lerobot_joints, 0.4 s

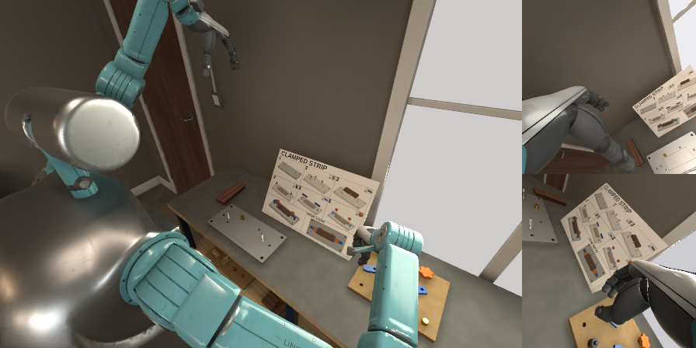R joints 21 65 -9 96 81 -65 -17, 475 -421 153, -3 7 -100, 90 43 0, 27, tips 15 26 125, 24 68 125, 6 68 125. L joints 134 -1 -57 49 68 -115 46, 480 31 640, 0 0 -100, -100 0 0, 96, tips 15 12 123, 21 -106 124, 4 -106 125. Torso joints 347. Base. Camera -19 -474 760, 64 52 -56, 58 -81 -7
{"right_j1.pos": 20.6, "right_j2.pos": 65.2, "right_j3.pos": -9.0, "right_j4.pos": 96.1, "right_j5.pos": 81.0, "right_j6.pos": -64.6, "right_j7.pos": -17.0, "right_grip.pos": 28, "right_thumb_x.pos": 15.2, "right_thumb_y.pos": 25.7, "right_thumb_z.pos": 124.6, "right_index_x.pos": 23.7, "right_index_y.pos": 68.4, "right_index_z.pos": 125.3, "right_middle_x.pos": 5.9, "right_middle_y.pos": 67.6, "right_middle_z.pos": 125.0, "left_j1.pos": 133.6, "left_j2.pos": -1.1, "left_j3.pos": -56.8, "left_j4.pos": 49.1, "left_j5.pos": 67.8, "left_j6.pos": -115.2, "left_j7.pos": 45.5, "left_grip.pos": 100, "left_thumb_x.pos": 15.2, "left_thumb_y.pos": 12.0, "left_thumb_z.pos": 123.1, "left_index_x.pos": 21.2, "left_index_y.pos": -105.7, "left_index_z.pos": 124.2, "left_middle_x.pos": 4.1, "left_middle_y.pos": -106.2, "left_middle_z.pos": 125.3, "t1.pos": 346.7, "forward.pos": 0.0, "left.pos": 0.0, "turn_left.pos": 0.0}

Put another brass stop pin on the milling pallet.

{"right_j1.pos": 18.3, "right_j2.pos": 69.1, "right_j3.pos": -3.8, "right_j4.pos": 83.3, "right_j5.pos": 87.5, "right_j6.pos": -65.1, "right_j7.pos": -31.8, "right_grip.pos": 28, "right_thumb_x.pos": 15.4, "right_thumb_y.pos": 25.8, "right_thumb_z.pos": 124.8, "right_index_x.pos": 24.1, "right_index_y.pos": 68.7, "right_index_z.pos": 125.6, "right_middle_x.pos": 5.9, "right_middle_y.pos": 67.8, "right_middle_z.pos": 125.0, "left_j1.pos": 133.6, "left_j2.pos": -1.1, "left_j3.pos": -56.8, "left_j4.pos": 49.1, "left_j5.pos": 67.8, "left_j6.pos": -115.2, "left_j7.pos": 45.5, "left_grip.pos": 100, "left_thumb_x.pos": 15.2, "left_thumb_y.pos": 12.0, "left_thumb_z.pos": 123.1, "left_index_x.pos": 21.2, "left_index_y.pos": -105.7, "left_index_z.pos": 124.2, "left_middle_x.pos": 4.1, "left_middle_y.pos": -106.2, "left_middle_z.pos": 125.3, "t1.pos": 346.7, "forward.pos": 0.0, "left.pos": 0.0, "turn_left.pos": 0.0}
